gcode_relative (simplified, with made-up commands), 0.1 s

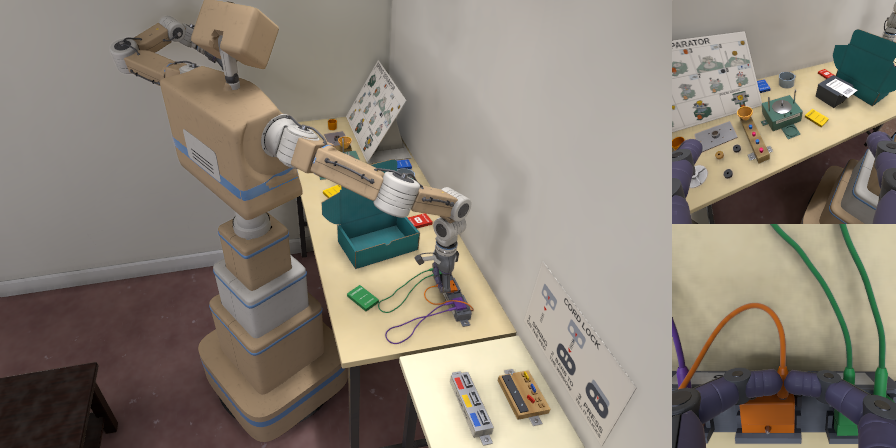R 270 -600 28, -2 1 -100, 53 85 0, 1, tips 0 -9 128, 0 8 129. L 285 420 395, 47 -75 -46, -82 -57 8, 126, tips 0 75 146, 0 -74 147. Base. Camera -646 -1243 1159, 49 60 -63, 76 -65 -3

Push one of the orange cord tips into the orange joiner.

T1 G91 G1 X0.0 Y0.0 Z0.0 A0.0 B0.0 C0.0 S0.0
T2 G91 G1 X0.1 Y-0.3 Z0.1
